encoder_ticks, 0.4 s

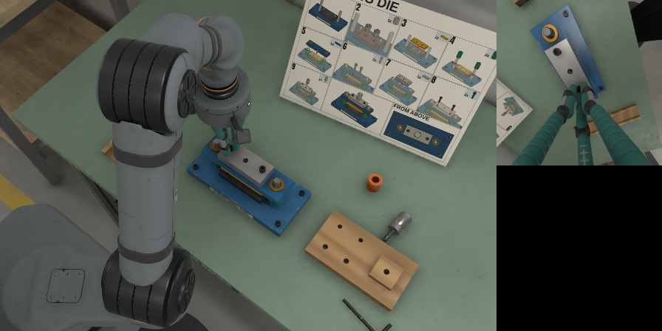R joints 53 -75 24 110 -14 53 -96, 470 3 128, 0 0 -100, -97 -25 0, 12. Torso joints 785. Camera 111 -365 970, 36 32 -88, 61 -79 -4
2649,1194,2320,3302,1884,2656,952,12,785

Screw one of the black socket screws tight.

2650,1195,2320,3304,1888,2652,1564,0,785
